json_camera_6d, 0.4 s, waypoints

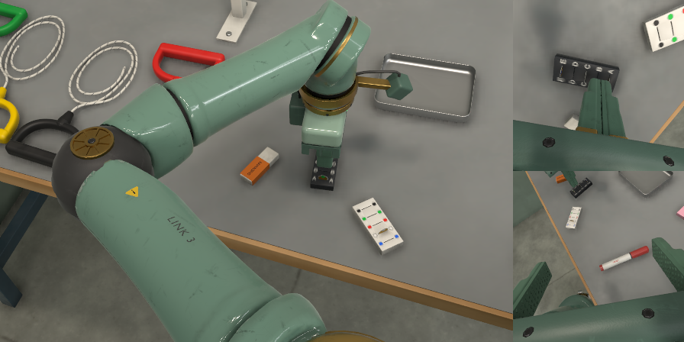R 396 -12 639, -55 5 83, 65 -59 47, 110. L 93 -19 913, 6 58 81, -20 80 -56, 0. Camera 782, -6 -58 -81
{"right": {"position": [0.396, -0.012, 0.639], "rotation": [-0.517, -0.805, -0.292, 0.654, -0.591, 0.472], "gripper": 0.110}, "left": {"position": [0.093, -0.019, 0.913], "rotation": [0.978, 0.127, -0.162, -0.198, 0.804, -0.561], "gripper": 0.000}}

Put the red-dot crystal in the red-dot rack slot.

{"right": {"position": [0.396, -0.012, 0.639], "rotation": [-0.517, -0.805, -0.292, 0.654, -0.591, 0.471], "gripper": 0.110}, "left": {"position": [0.128, 0.012, 0.870], "rotation": [0.984, -0.171, 0.053, 0.170, 0.797, -0.579], "gripper": 0.001}}
